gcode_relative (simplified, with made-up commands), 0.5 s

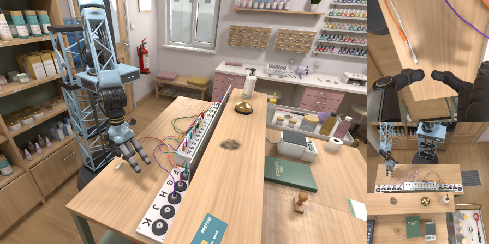R 605 -330 93, 4 -4 -100, 100 3 3, 14, tips 0 -20 158, 30 123 158, 0 17 160, -30 125 157. Camera 1168 -727 682, -46 72 -52, 83 56 4

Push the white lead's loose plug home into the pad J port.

G91 G1 X-38.2 Y1.6 Z-34.3 A1.8 B-0.7 C15.2 S14.0
